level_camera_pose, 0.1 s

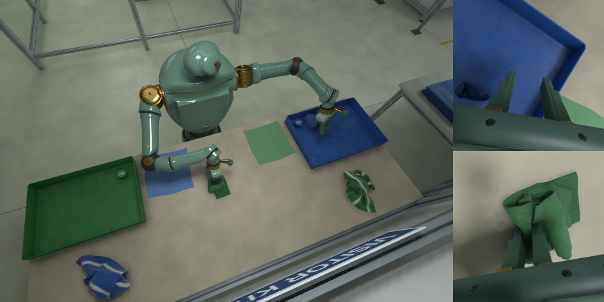R -15 1068 369, 9 95 -30, 28 -31 -91, 11. L 573 920 613, 26 91 -33, -77 -1 -63, 36. Base. Camera 1094, 4 89 46, 100 -4 0
R496767342509595470528469409011 L643730403526591467423499437036 B500500500

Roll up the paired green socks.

R496767343508596473528472408008
